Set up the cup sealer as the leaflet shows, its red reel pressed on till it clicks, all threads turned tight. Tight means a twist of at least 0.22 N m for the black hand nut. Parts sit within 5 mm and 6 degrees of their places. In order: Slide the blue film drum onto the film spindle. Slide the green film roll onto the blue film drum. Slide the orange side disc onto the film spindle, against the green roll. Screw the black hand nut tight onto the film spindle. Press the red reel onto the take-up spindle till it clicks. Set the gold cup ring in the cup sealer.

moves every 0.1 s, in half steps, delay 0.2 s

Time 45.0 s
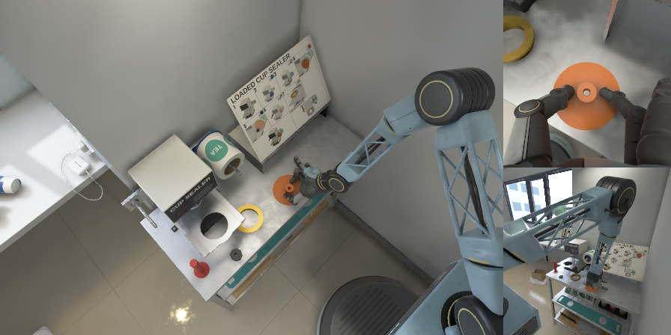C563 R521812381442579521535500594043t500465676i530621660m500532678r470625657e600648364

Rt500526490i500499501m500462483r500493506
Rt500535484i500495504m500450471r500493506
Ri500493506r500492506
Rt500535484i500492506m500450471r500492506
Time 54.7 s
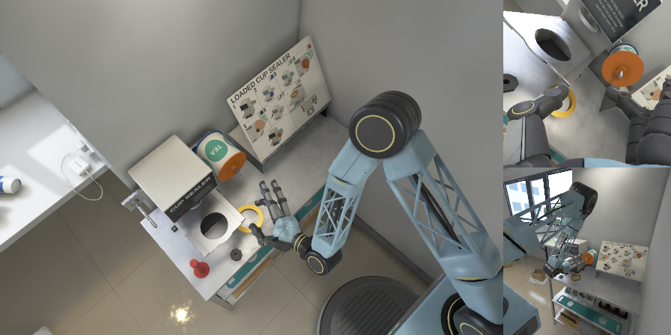C563 R488775339429538559527437573065t500455676i530625656m500543678r470624657e560645346

R478520454471526504500
R477522456469526504500
R476524460471528504500
R474526461471528504500
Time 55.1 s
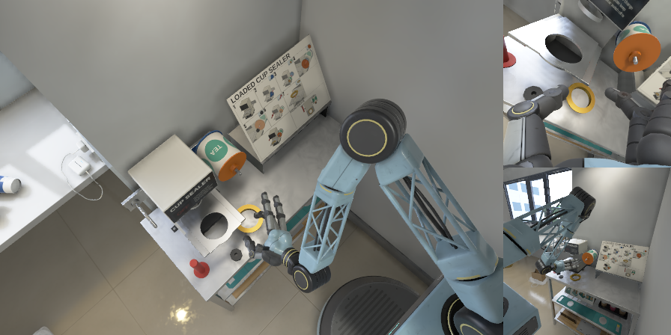C563 R485779330438547563541452577065t500455676i530625656m500543678r470624657e555650345

R472528460471528504500
R471528462471528504500
R472530467473528505500
R471532468473528505500
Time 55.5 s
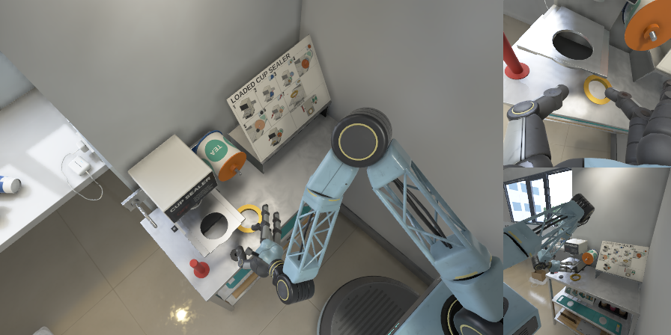C563 R480785321450559563560471575065t500455676i530625656m500543678r470624657e551657346

R471534473473528503500
R473536475473528503500
R475536481475526504500
R478534486477524505500
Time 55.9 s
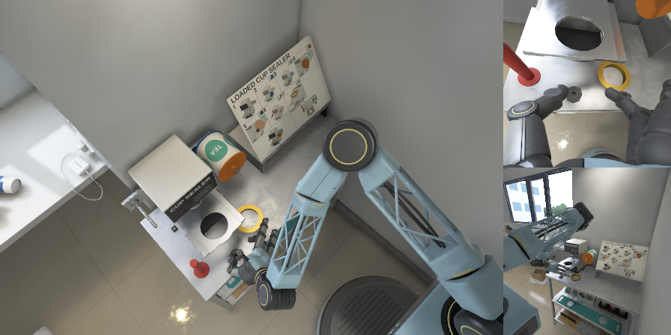C563 R475791315459568561574485566065t500455676i530625656m500543678r470624657e547666347

R482528490482520504500
R489522494487514502500
R494510498493508502500
R498502499
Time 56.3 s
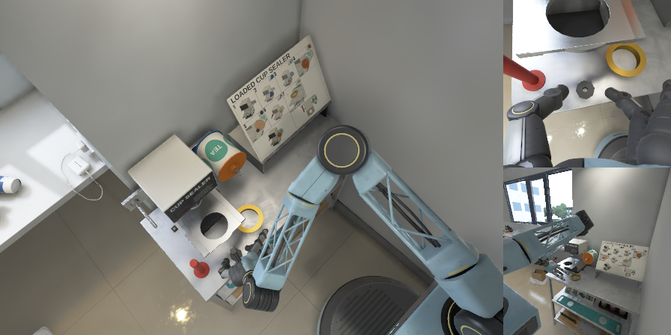C563 R470798311468577556585497552065t500455676i530625656m500543678r470624657e546675348

hold
R500500500
hold
R501510503t500503500m500496500e502512505
R499526508t500504500i500499501m500493499r500499501e500524506
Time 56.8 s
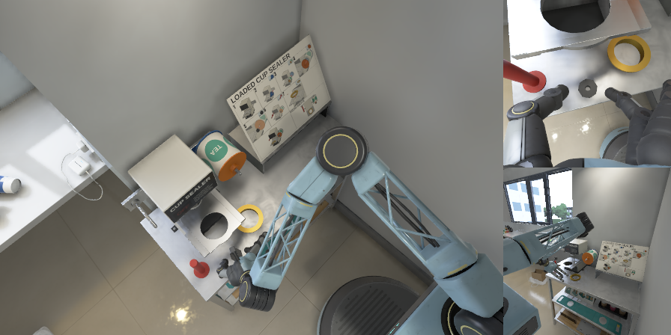C563 R469801310470579554588500548065t500455676i530625656m500543678r470624657e546677349

R495542513t500515498i500494505m500477495r500496504e496532505
R493548514t500502500i500500501m500499500r500501500e494536504
R495546513
R496534511
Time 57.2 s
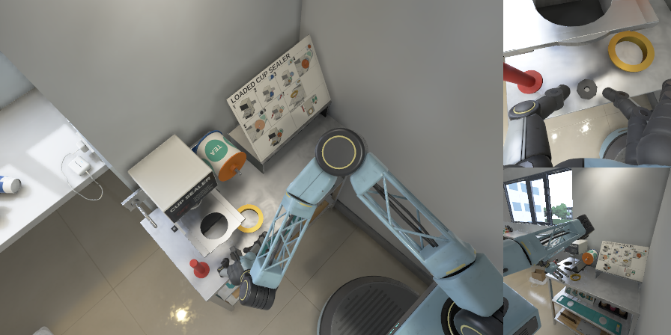C563 R469805312470579554588500548053t500459675i530624658m500535677r470623658e545681350

R498520506
hold
hold
Rm500501500
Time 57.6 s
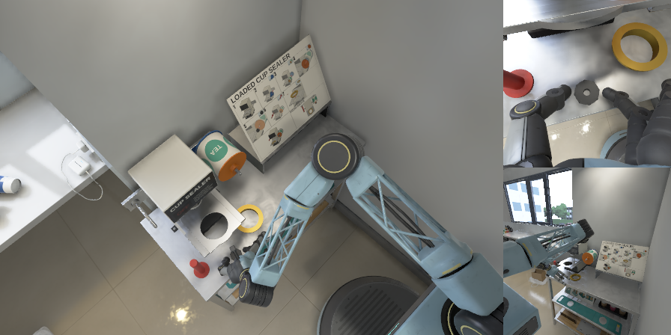C563 R468813314470579554588500548056t500459676i530624657m500538678r470625657e544686350

hold
Rt500501500m500498500
Rt500505500m500495500
R500500500500498500500t500508500m500491500
Rt500511500m500489500
R500500500500500500500t500502500m500496499
Rt500513497i500496504m500481494r500497503
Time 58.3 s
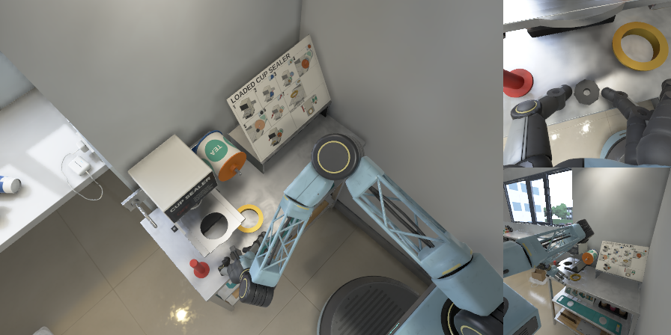C563 R468813314470579554588500548052t500461676i530624657m500536678r470625657e544686350

Rt500524492i500493506m500465485r500494505
Rt500533487m500454477r500493506
Ri500492506r500492506
Rt500531487i500492506m500454477r500492506
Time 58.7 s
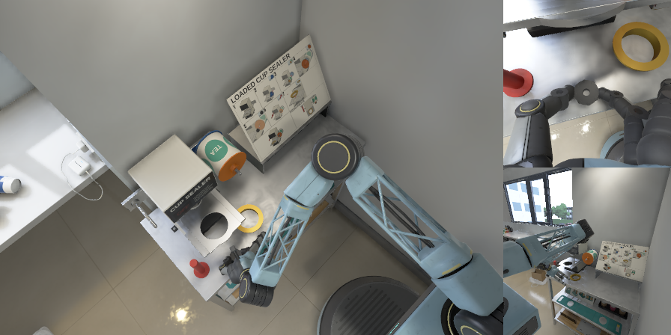C563 R468813314470579554587500549036t500468675i530622660m500527677r470622659e544686350

R502498501i500492506r500492506
R502490501503498499500i500492505r500492505
R505480504504494499500i500492505r500492505
R511470506509488499500t500530488i500492505r500492505
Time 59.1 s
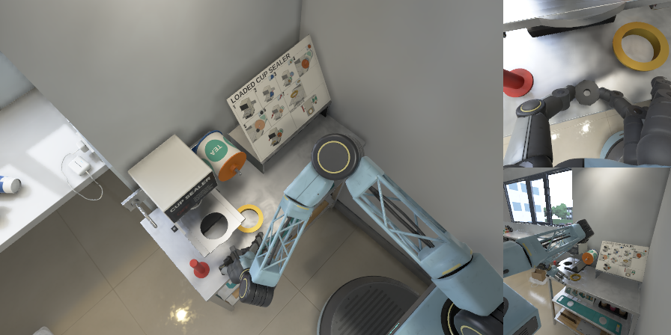C563 R468813314470579554587500549034t500470675i530612667m500528677r470613666e544686350

R518464510515484499500i500492505r500492505
R523460512522478499500
R529458514524474498500
R536462519527474497500
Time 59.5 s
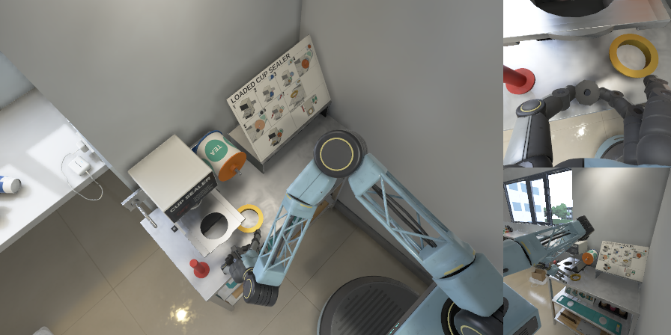C563 R470807315467576556584497555034t500470674i530603673m500528677r470604672e545680349

R537464522529474496500
R537468522531474496500e503466491
R537470522531472496500
R540472525529474497500
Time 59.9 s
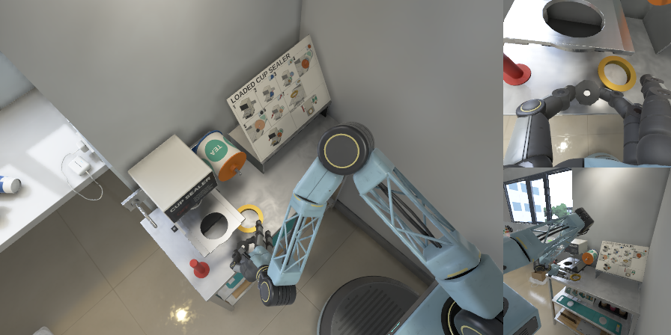C563 R476799319457566562572484568034t500470674i530599675m500528677r470600675e546670347

R537472528529474497500
R535474527531474496500
R532476528531474496500
R528476529531476496500
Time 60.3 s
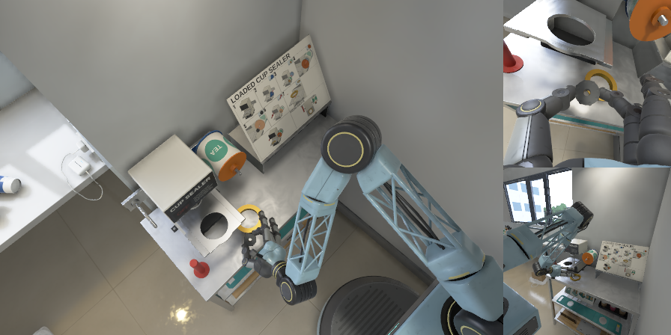C563 R482794323447555564559470575034t500470674i530599675m500528677r470600675e548664346

R527476533531476496500
R525478532531476496500
R520478533530476498500
R518480534530476498500
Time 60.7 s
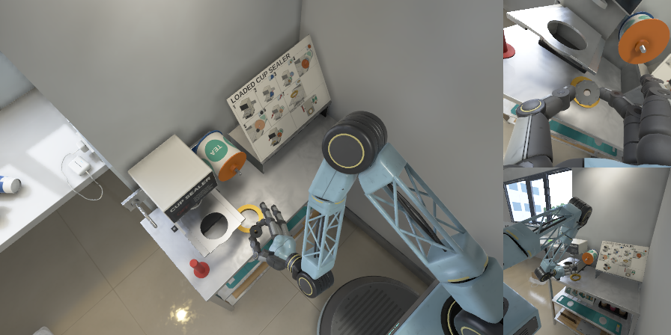C563 R489788330435542564542450576034t500470674i530599675m500528677r470600675e548658344

R514480537531476496500
R510480538531476496500
R507478539531476496500
R505482540530476498500
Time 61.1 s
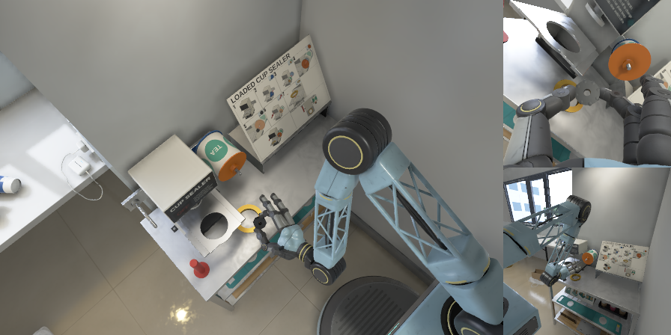C563 R492783337425530559528433569034t500470674i530599675m500528677r470600675e548655342

R504482542532476499500
R500484542532476499500
R497482544532478499500
R495484545532478499500
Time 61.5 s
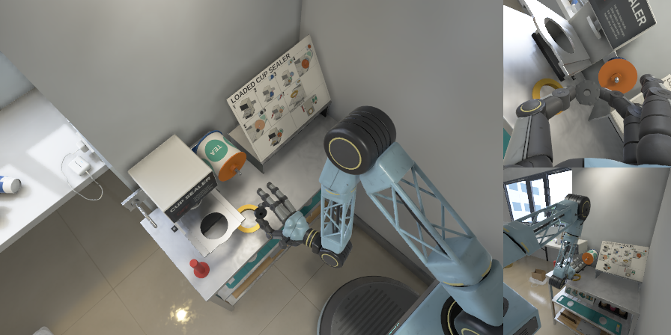C563 R493779345416520550515419557034t500470674i530599675m500528677r470600675e549653341

R492486546532476499500
R490486547532476499500
R487486548532478499500
R484488550532478499500
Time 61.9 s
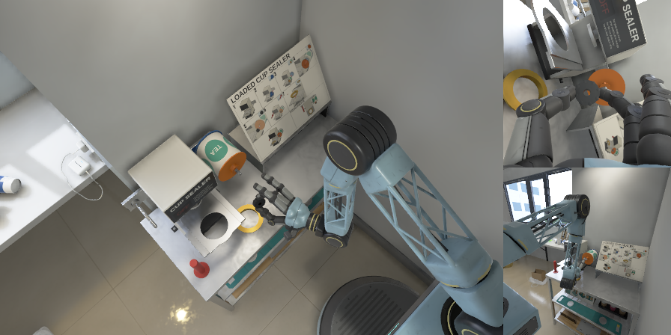C563 R491775353409511539506408538034t500470674i530599675m500528677r470600675e549653341

R481490548532478499500
R479490546530480500500
R481490542527482501500
R485494535521486501500
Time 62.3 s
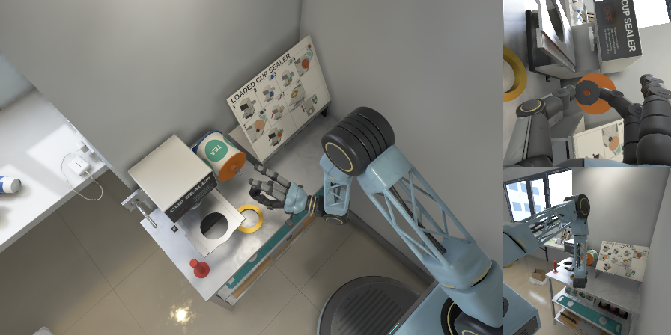C563 R488773363403504525500401517034t500470674i530599675m500528677r470600675e548654341

R489496526515490499500
R493498513
R497498503504498499500
R500500500
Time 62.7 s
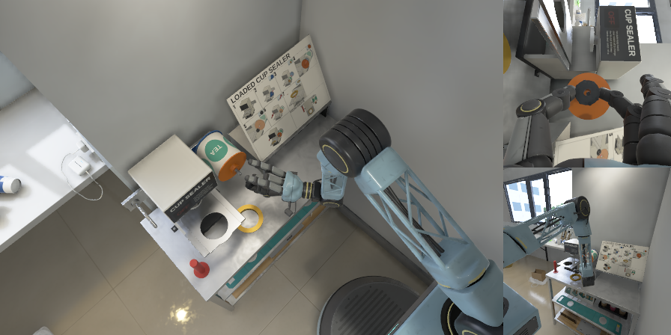C563 R485771370401501515499400501034t500470674i530599675m500528677r470600675e547656341

hold
hold
R491498507
R481496517
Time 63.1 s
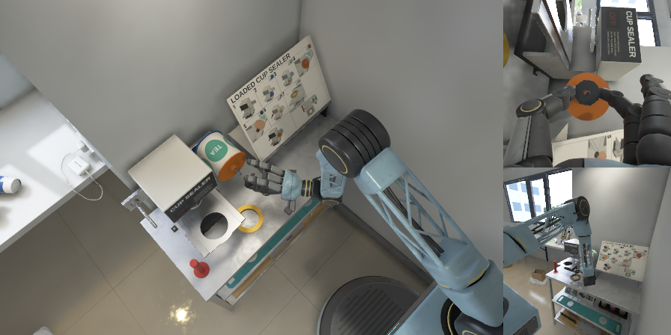C563 R484771370401501514499400499034t500470674i530599675m500528677r470600675e547656341

R476494521
R476496521
R481498519
R484498515
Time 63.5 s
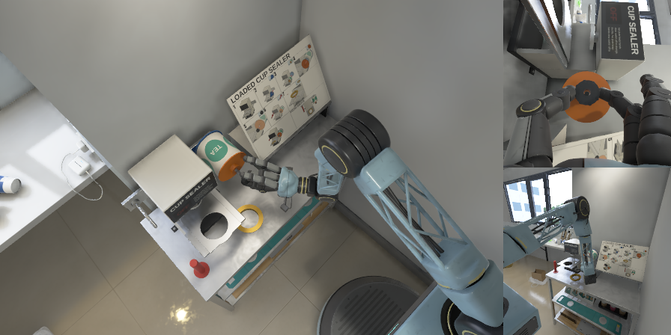C563 R481770373401501514499400499034t500470674i530599675m500528677r470600675e546656341

R489498513
R490500509
hold
R499500502
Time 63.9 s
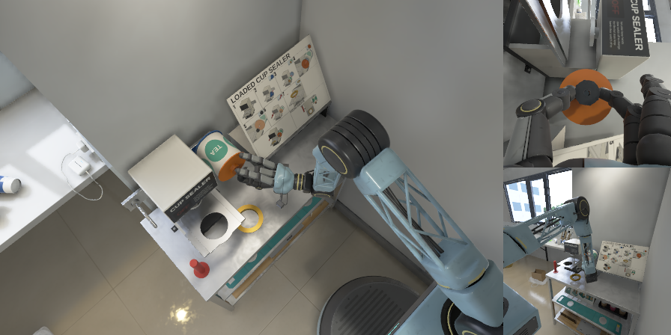C563 R478770376401501514499400499034t500470674i530599675m500528677r470600675e546656341

Re495502496
hold
hold
hold
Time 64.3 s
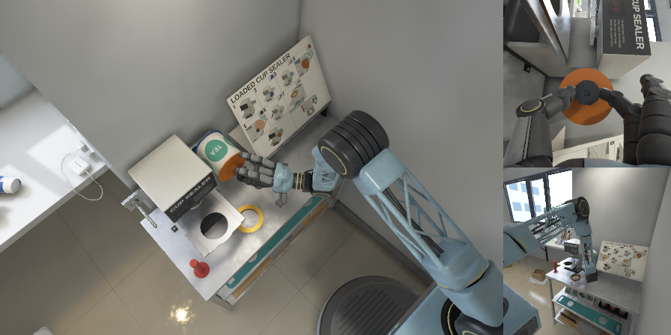C563 R477770377401501514499400499034t500470674i530599675m500528677r470600675e546657341

R494500504
R490500509
R487498512
R490498511
